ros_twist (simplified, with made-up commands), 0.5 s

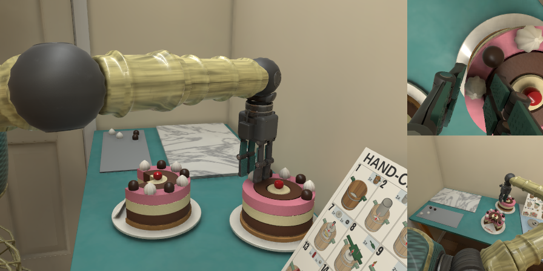R 673 -583 115, 0 1 -100, 12 -99 -1, 34. Camera 105 -1199 481, 53 79 -32, 83 -55 2

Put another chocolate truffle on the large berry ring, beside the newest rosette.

twist: {linear: {x: -0.001, y: 0.009, z: 0.055}, angular: {x: 0.00, y: 0.00, z: 0.01}}
gripper: {position: 0.034}
